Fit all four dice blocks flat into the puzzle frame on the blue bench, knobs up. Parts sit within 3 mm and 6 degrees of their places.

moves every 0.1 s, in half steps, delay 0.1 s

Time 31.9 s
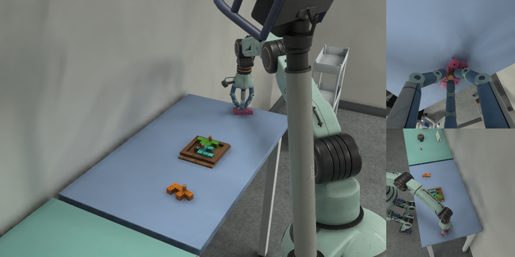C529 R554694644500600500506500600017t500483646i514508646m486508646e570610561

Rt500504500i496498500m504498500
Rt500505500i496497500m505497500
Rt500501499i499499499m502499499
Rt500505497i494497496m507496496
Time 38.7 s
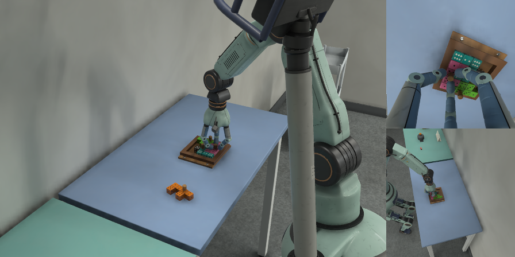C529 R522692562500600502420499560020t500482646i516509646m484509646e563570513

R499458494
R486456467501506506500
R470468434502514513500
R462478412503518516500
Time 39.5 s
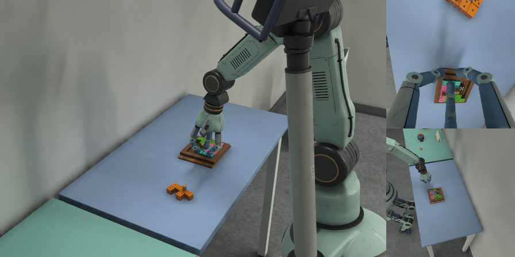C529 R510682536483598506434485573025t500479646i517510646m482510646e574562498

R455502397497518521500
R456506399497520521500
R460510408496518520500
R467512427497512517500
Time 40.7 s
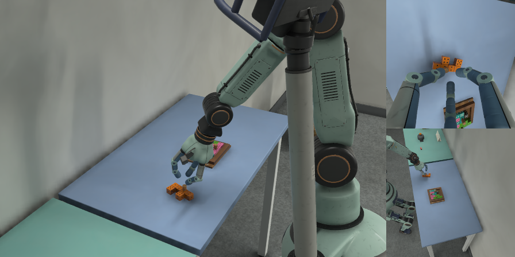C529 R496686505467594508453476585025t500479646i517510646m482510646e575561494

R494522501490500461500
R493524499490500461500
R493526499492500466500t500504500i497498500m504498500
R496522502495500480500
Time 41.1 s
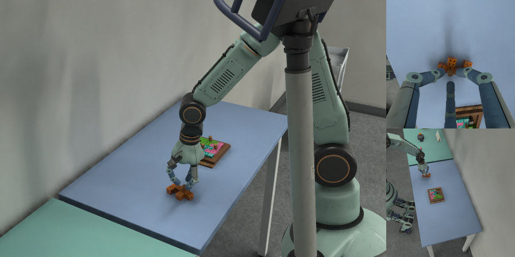C529 R495691505494600501450496586025t500479646i517510646m482510646e562565497

R500516500498500492500i497498500m504498500
R502508499t500504500i496498500m504498500
R500504500t500504500m504498500
Ri496498500m504497500
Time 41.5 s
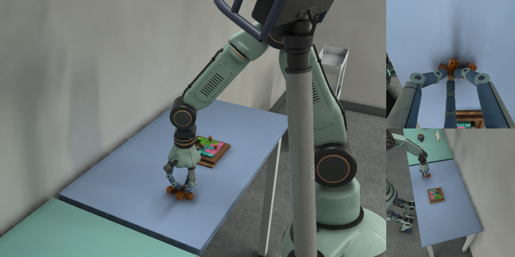C529 R495694505500600500449500586015t500484646i514508646m487508647e555568498

Rt500504500i496498500m504497500
Rt500504501i498499501m501500500
Rt500499500i499500499m502499499
Rt500503498i494497496m507496496
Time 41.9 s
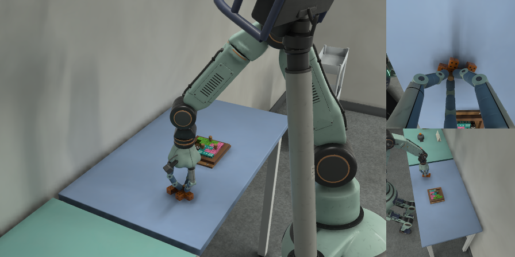C529 R495694505500600500449500586010t500488647i512507647m489507647e555568498

Rt500507496i488493493m513493493
Rt500510494i486492491m515492491
R500498500t500510495i487493493m514493492
R500492500m513493492
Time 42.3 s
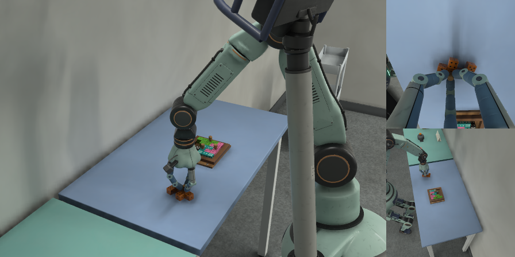C529 R495694505500600500449500586008t500488646i511506646m490505646e555568498

R500482500
R500470500
R500460500i487493492
R500460500
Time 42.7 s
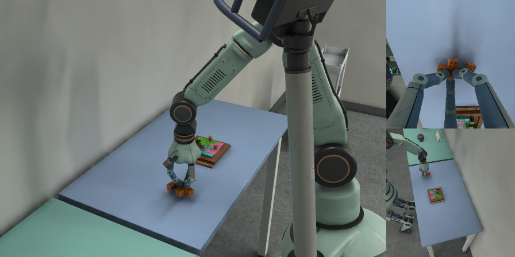C529 R495689505500600500449500586008t500488646i511506646m490505646e558567498

R500468500
R500482500
hold
hold
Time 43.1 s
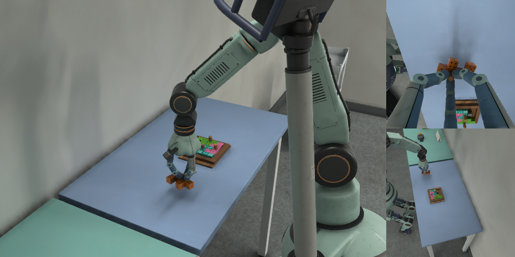C529 R495684505500600500449500586008t500488646i511506646m490505646e562565497

R502490517500486500500
R505482538500470500500
R506484555498458501500
R508488567498446501500
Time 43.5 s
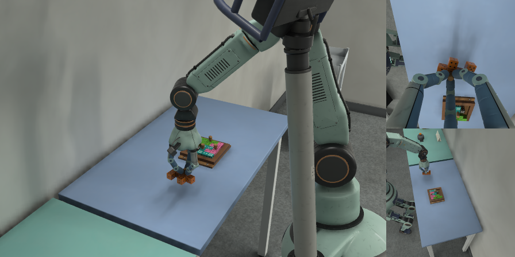C529 R496681510500600500437500578008t500488646i511506646m490505646e563565497

R510490575500440500500
R511492577501438502500
R510494575501438502500
R509496573503440501500
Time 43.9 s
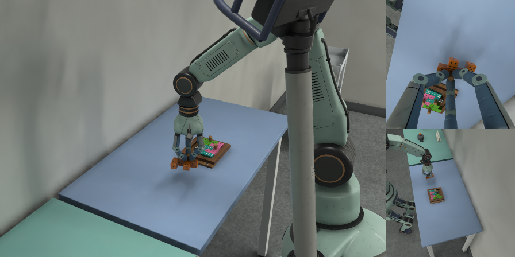C529 R498679527499600499409500542008t500488646i511506646m490505646e564565500

R510498575503440501500
R508498576500438500500
R508498576500438500500
R510498575501438502500
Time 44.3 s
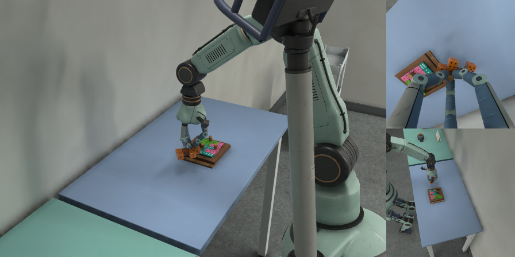C529 R500679544499600498400499497007t500488646i511506646m490505646e562567505

R511500577503438501500
R510502575503440501500
R509502573501440502500
R510504571501440502500
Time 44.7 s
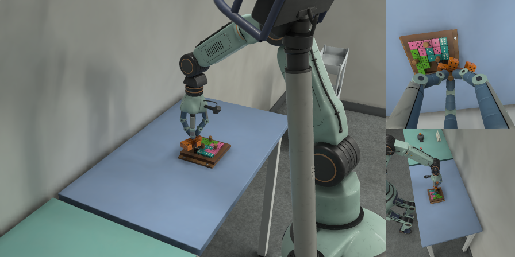C529 R502679560498600498412498453007t500488646i511506646m490505646e559570511

R508512558503452501500
R504520540503468501500
R502528519501482502500
R500532504
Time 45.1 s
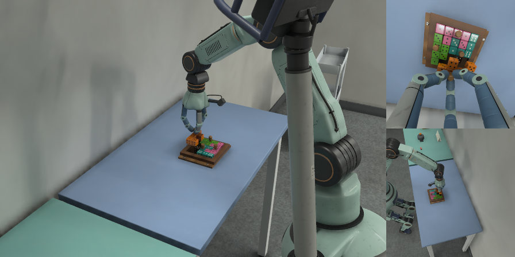C529 R504682572498600498431497427007t500488646i511506646m490505646e557575518

R500522500
hold
hold
hold
R500502500
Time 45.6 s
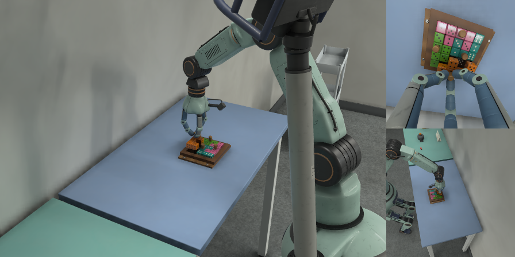C529 R504686572498600498432497427007t500488646i511506646m490505646e555576520

R500504500
R500508500
R500510500
R500510500
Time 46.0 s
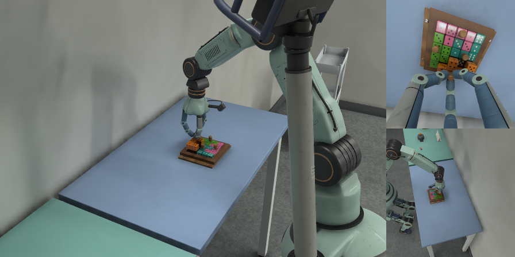C529 R504687572498600498432497427007t500488646i511506646m490505646e555576520

R502510499
R502510499
R500510500
R500510500
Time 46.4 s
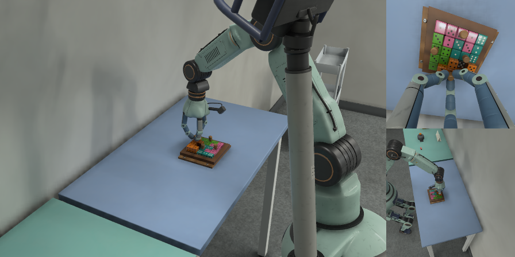C529 R504689572498600498432497427007t500488646i511506646m490505646e555577521

R500510500
R500510500
R500510500
R500508500
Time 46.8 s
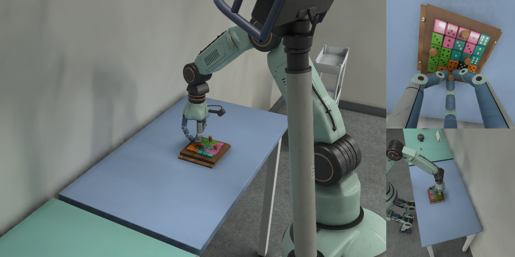C529 R504692572498600498432497427007t500488646i511506646m490505646e554578522

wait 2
Rt500507496i490495495m509495495
Rt500502499i497498499m503498499
Rt500499500i501501500m499501500
Rt500497500i503502500m497502500
Rt500496500i504502500m496502500
hold
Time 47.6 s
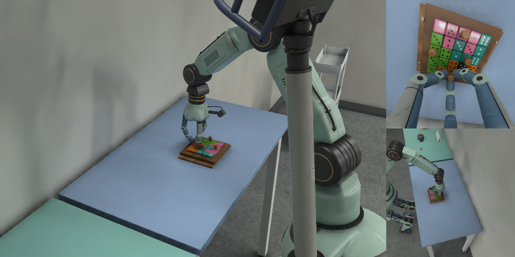C529 R504692572498600498432497427011t500486646i512507646m489506647e554578522

Ri502501500m497502500
Rt500498500i501501500m498502500
hold
Rm499501500
Rt500499501i501501500
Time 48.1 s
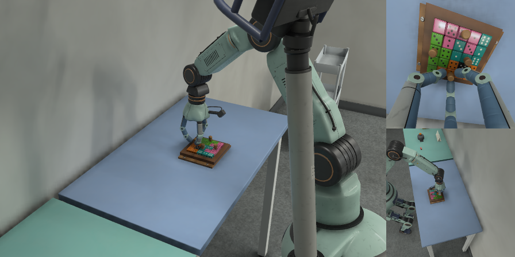C529 R504693572498600498432497427020t500481646i516509646m484509646e553578522

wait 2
R500484500t500498500i502501500m498501500
R500466500
R502450499504502503500
R502440499508502507500t500494500i505503500m495503500
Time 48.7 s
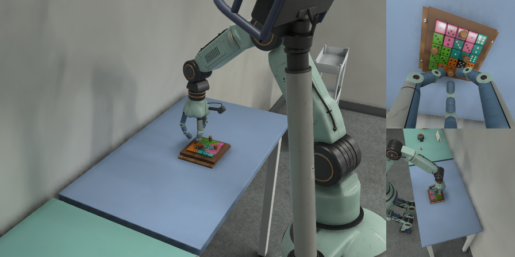C529 R504688572497600498432497427024t500480647i517510646m483510646e555577521

R504432494519500515500t500484500i514508500m486508500
R508426489527500525500
R512424488532500529500t500490500
R514426487534500528500
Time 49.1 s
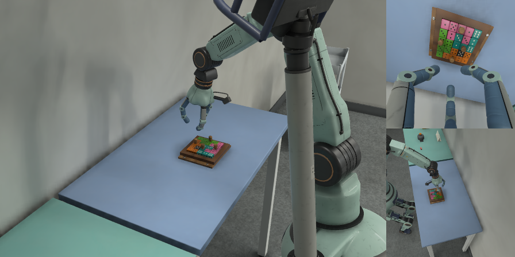C529 R505672571483597515432499427051t500465647i529517646m472516647e565568510

R513428485530500525500
R515432484524502522500
R512446488515502513500
R509464491507500505500
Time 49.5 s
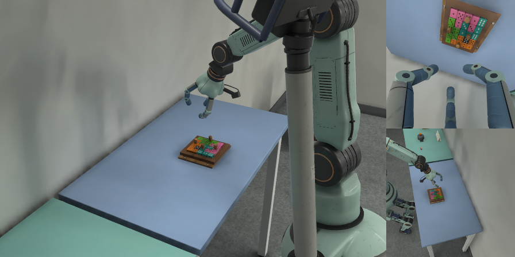C529 R507656568466588534431502428056t500464647i531518646m469518647e581560493

R504484498
hold
R500500500
hold
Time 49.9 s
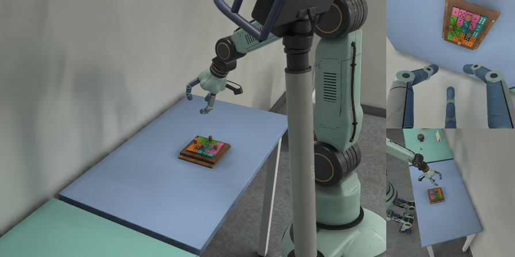C529 R508653568465587536431502427056t500464647i531518646m469518647e584559490

hold
hold
hold
hold
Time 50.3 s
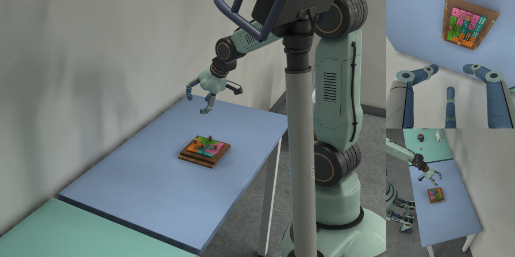C529 R508653568465587536431502427056t500464647i531518646m469518647e584559489

hold
hold
hold
hold
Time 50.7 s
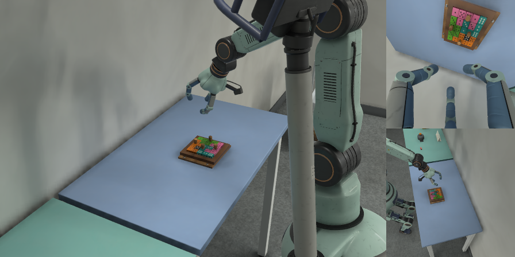C529 R508653568465587536431502427056t500464647i531518646m469518647e584559489

done
